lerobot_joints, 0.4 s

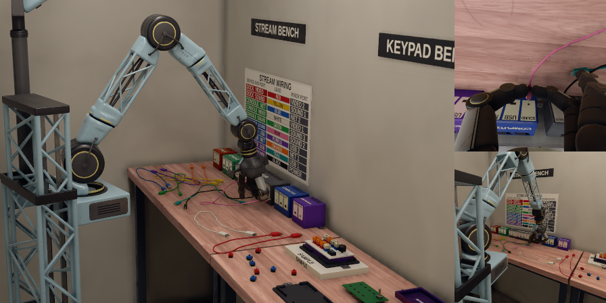R joints 19 28 2 116 0 22 -93, 677 -181 52, 23 -5 -97, 23 97 0, 4, tips 0 -16 159, 30 96 176, 0 12 161, -30 96 175. Torso joints 468. Base. Camera -899 -2158 818, 57 79 -23, 81 -58 1
{"j1.pos": 18.7, "j2.pos": 27.9, "j3.pos": 2.4, "j4.pos": 116.2, "j5.pos": -0.4, "j6.pos": 22.2, "j7.pos": -92.9, "grip.pos": 3, "thumb_x.pos": 0.0, "thumb_y.pos": -15.5, "thumb_z.pos": 158.9, "index_x.pos": 30.3, "index_y.pos": 96.0, "index_z.pos": 175.8, "middle_x.pos": 0.0, "middle_y.pos": 11.8, "middle_z.pos": 160.5, "ring_x.pos": -30.3, "ring_y.pos": 95.9, "ring_z.pos": 175.3, "t1.pos": 468.5, "forward.pos": 0.0, "left.pos": 0.0, "turn_left.pos": 0.0}

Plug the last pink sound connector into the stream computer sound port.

{"j1.pos": 19.1, "j2.pos": 28.6, "j3.pos": 2.9, "j4.pos": 115.7, "j5.pos": -0.2, "j6.pos": 21.4, "j7.pos": -93.1, "grip.pos": 0, "thumb_x.pos": 0.0, "thumb_y.pos": -5.1, "thumb_z.pos": 152.4, "index_x.pos": 30.3, "index_y.pos": 90.4, "index_z.pos": 177.9, "middle_x.pos": 0.0, "middle_y.pos": -4.3, "middle_z.pos": 151.5, "ring_x.pos": -30.3, "ring_y.pos": 90.6, "ring_z.pos": 178.1, "t1.pos": 468.5, "forward.pos": 0.0, "left.pos": 0.0, "turn_left.pos": 0.0}
